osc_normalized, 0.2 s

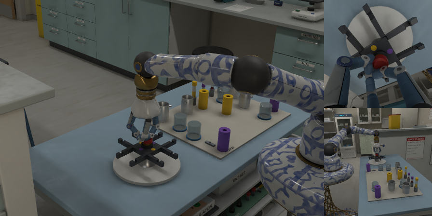R 497 326 100, 0 0 -100, -89 -46 0, 22, tips 0 -16 143, -19 5 124, -10 -17 132. Base. Camera -310 1124 764, 61 -66 -44, -72 -69 3

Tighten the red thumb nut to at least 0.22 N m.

[0.000, 0.000, 0.000, 0.000, 0.000, 0.000, 0.75, -0.006, -0.169, 0.089, 0.049, 0.070, 0.039, -0.161, 0.186, 0.169, 0.000, 0.000, 0.000]
